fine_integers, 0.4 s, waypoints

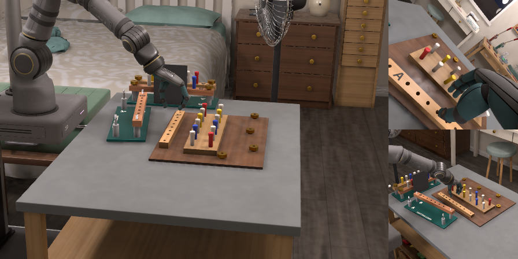R 523 -104 89, 0 0 -100, 100 0 0, 32, tips 12 17 105, 18 62 106, 3 61 106. Base. Camera 834 -1861 662, -13 93 -34, 99 15 2
52327,-10413,8852,-22204,-22183,48,3203,1246,1708,10452,1817,6192,10567,330,6149,10562,0,0,0

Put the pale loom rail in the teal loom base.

52338,-10411,4680,-22209,-22179,49,3225,1258,1631,10451,1813,6216,10566,335,6142,10556,-1,-9,-1
